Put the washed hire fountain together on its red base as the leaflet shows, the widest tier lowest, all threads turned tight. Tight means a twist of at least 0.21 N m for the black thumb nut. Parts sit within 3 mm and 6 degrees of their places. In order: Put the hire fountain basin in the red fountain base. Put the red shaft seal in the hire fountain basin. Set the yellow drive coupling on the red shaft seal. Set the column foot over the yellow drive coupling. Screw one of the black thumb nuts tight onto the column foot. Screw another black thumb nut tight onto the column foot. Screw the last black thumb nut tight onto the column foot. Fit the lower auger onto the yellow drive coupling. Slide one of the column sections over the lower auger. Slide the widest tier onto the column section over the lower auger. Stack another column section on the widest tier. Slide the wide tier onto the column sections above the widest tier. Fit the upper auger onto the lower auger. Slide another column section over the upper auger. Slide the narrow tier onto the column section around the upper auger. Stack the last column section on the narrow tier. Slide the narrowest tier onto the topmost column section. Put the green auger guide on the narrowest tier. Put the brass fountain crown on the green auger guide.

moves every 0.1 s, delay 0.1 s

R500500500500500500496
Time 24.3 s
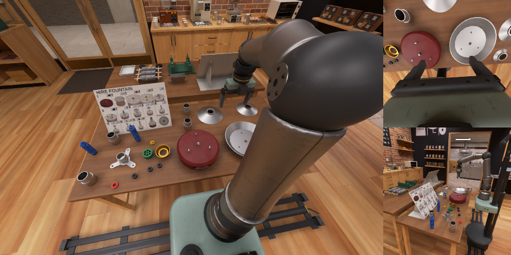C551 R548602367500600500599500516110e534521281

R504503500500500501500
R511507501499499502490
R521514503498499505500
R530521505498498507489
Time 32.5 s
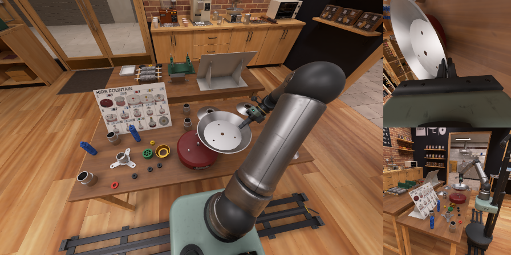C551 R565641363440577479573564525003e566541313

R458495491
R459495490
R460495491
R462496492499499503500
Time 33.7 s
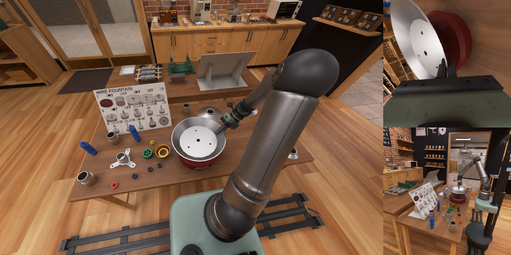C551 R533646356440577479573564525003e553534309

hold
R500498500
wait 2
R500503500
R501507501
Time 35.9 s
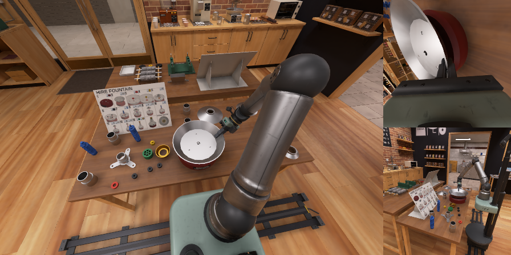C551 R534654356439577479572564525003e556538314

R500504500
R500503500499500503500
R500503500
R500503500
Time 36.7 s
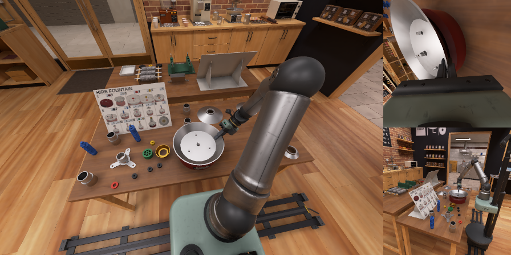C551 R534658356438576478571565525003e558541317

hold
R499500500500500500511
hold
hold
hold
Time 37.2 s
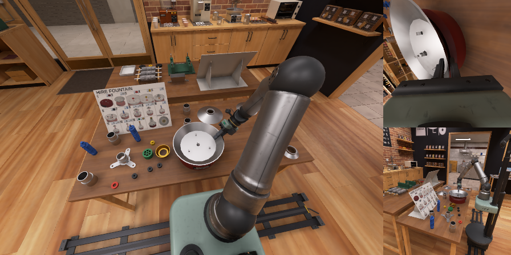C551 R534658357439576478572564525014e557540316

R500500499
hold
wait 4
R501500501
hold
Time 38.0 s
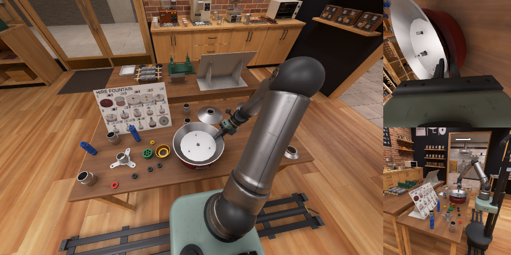C551 R534658356439576478572565525014e558541317

hold
hold
R505494502
R511486504
R517480506500500499500
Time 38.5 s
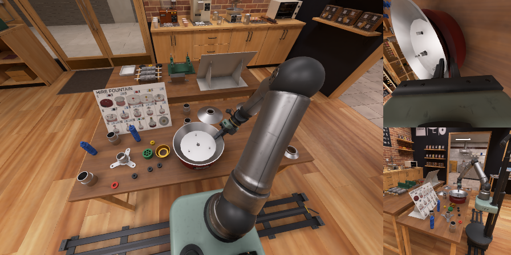C551 R535657357439576478572565525014e558540316

R519477507501499499503
R513478504502499498500
R503482500502499498500
R486486494502498498500
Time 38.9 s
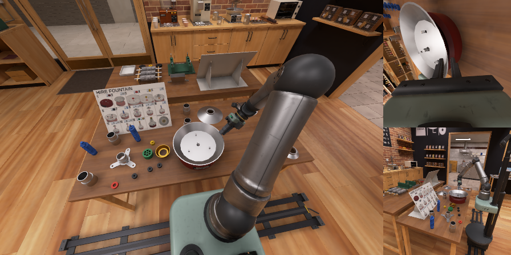C551 R542647359440577479573563526017e557537312

R472489488503498497500
R460489483503497496500
R455489480503497496505
R454489480504497496500
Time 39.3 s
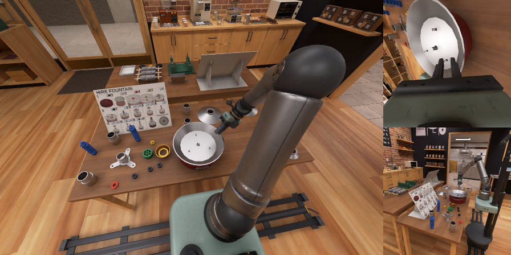C551 R531642355445581480574559531017e549530304

R454489479504497496505
R453489479503497496500
R453491480503497496500
R453492480503497496500
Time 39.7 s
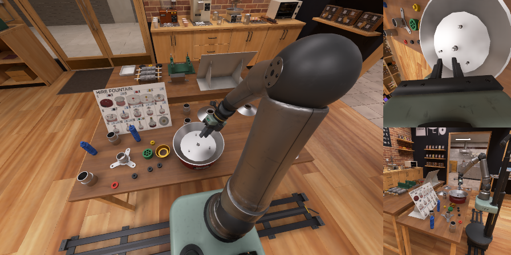C551 R510637345451585482577552538024e538524291

R453493479503497496504
R452494479504497496500
R452496479504497496500
R452497479503497496500
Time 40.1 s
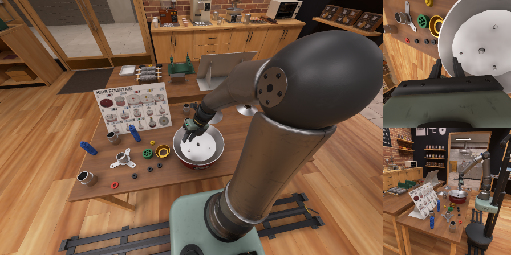C551 R489634336458589485578545544028e531521280

R453498479503496496504
R453498480503496496500
R452499480503497496500
R452499479503497496500
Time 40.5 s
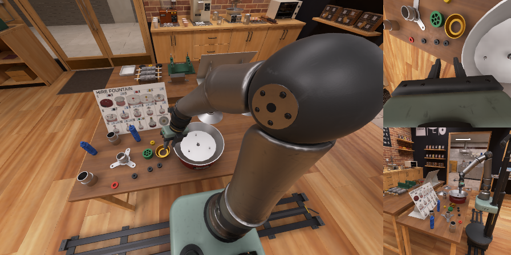C551 R468633327465593487578537550032e526520276

R452499479503497496504
R453499479502497496500
R452499479502497496500
R452499479503497496500
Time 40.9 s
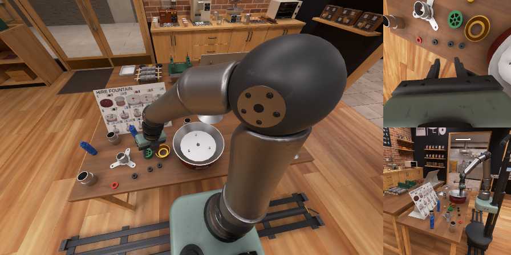C551 R447633318472595489578529555036e521521281

R452499479503496496504
R453499480502496496500
R453499480502497496500
R452500479503497496500
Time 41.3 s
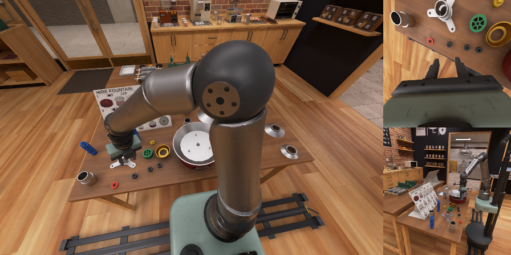C551 R426632309479597492576522561040e510525288

R453502479503497495505
R457512481503496495500
R462523484503496494500
R473536488502496494500
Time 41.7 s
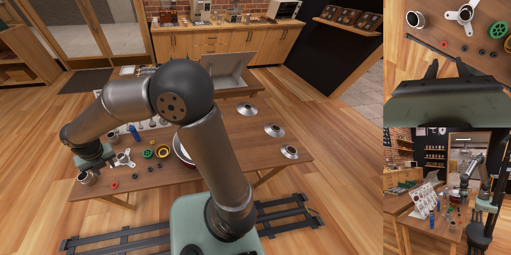C551 R406635300487599495574513566045e492533292

R485547493502495495504
R495551498502496496500
R500550500502497496500
R502543501502497496500
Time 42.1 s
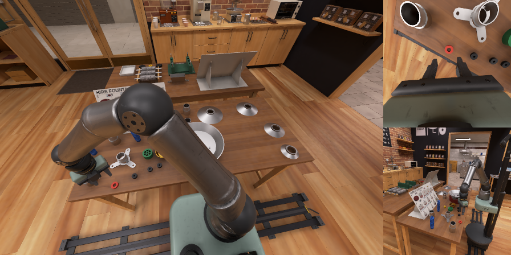C551 R398653296496600498571505571049e476544295

R501535500501497497500
R501525500
R501516500
R500508500
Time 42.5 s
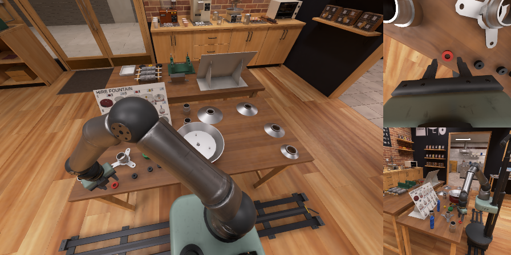C551 R399669296500600499568500573049e468552296

hold
hold
hold
hold
hold
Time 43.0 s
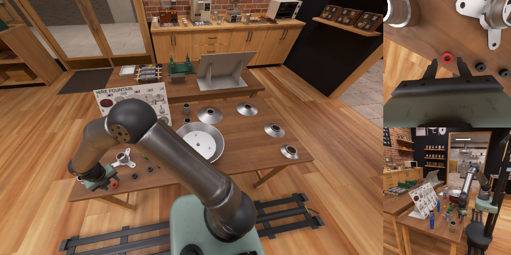C551 R399671296500600499568500573049e467553297

hold
R501506500
R501512500
R500514500
R500511500
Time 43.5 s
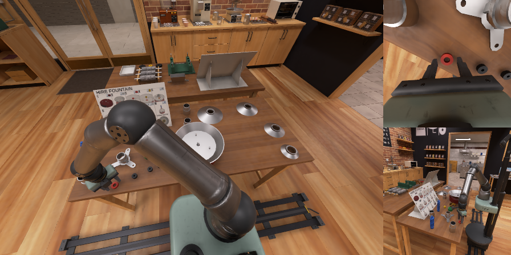C551 R399675296500600500568500573049e466554297

R500506500
hold
R500500500
R500500500501500500460
R500500500501500500460
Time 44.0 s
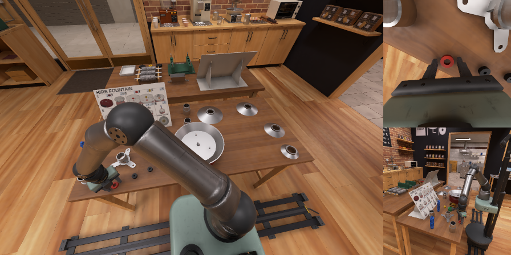C551 R399677296500600499568500573049e464556297

R500500500500500500460
R501500501500500500490
R501500500500500500490
R500500500500500500490
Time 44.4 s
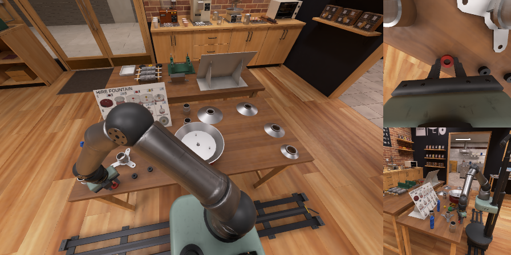C551 R399677296500600500568500573032e464556297

hold
hold
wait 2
R500492500
R501483500
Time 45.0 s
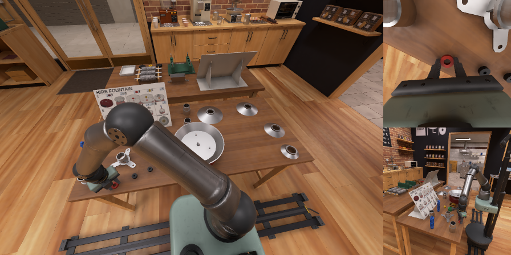C551 R399677296500600500568500573032e464556297

R504476502
R509475504
R522475509
R533476515
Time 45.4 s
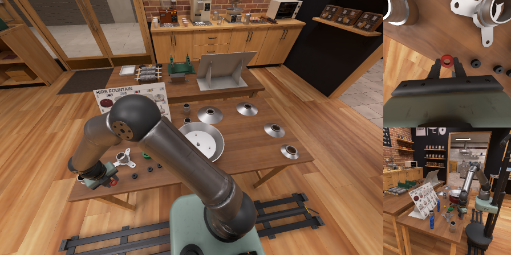C551 R402666297500600500568500573032e470550296

R539476519
R541476519e538476504
R542475519
R543476520
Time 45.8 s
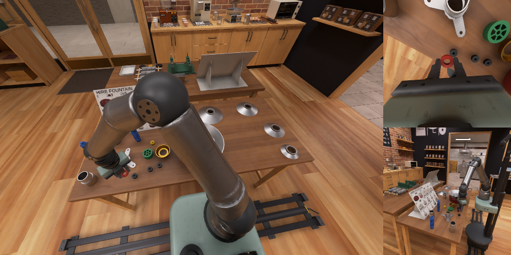C551 R419656306500600500568500573032e485539297

R542476520
R542477520
R544480520
R545483521
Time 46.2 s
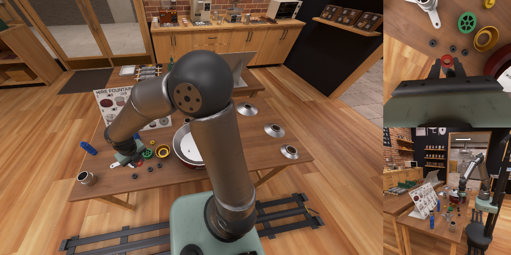C551 R438645314500600500568500573032e502529293

R545486522
R546489522
R547493522
R547496522
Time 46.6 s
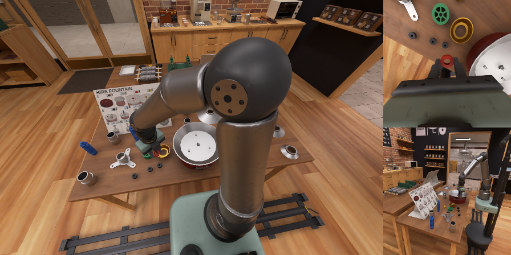C551 R458640324500600500568500573032e515524286

R547500522
R548503522
R548505522
R547507522
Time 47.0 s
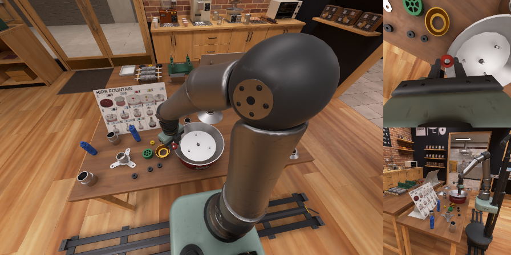C551 R479640334500600500568500573032e522522282

R546508522
R545508521
R541507519
R534507516
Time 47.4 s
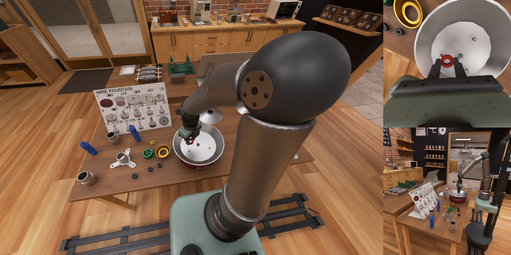C551 R499643343500600500568500573032e526522284

R522511511
R512515506
R505515503
R502513501
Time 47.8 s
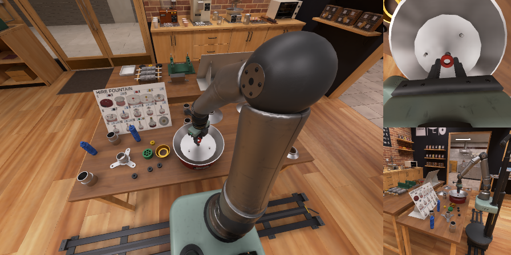C551 R508649347500600500568500573032e528523289

R500508500
hold
hold
hold
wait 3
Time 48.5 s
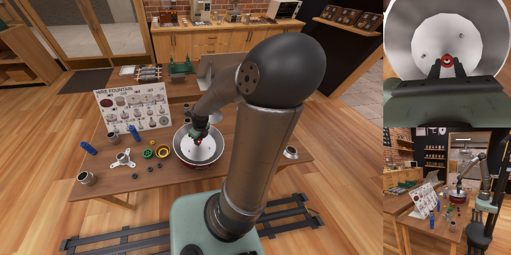C551 R508652347500600500568500573032e528524292

R500504499
R500507499501500501500
R500509500
R500508500
hold
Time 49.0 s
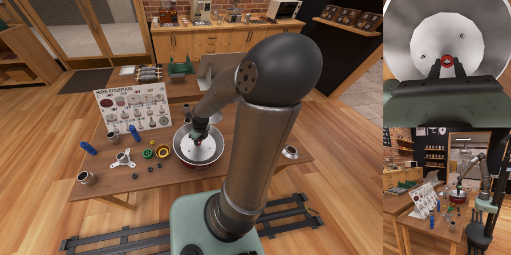C551 R508654347499600501568500573032e528524294

hold
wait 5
R500507500499500500500
R500509500
R500509500
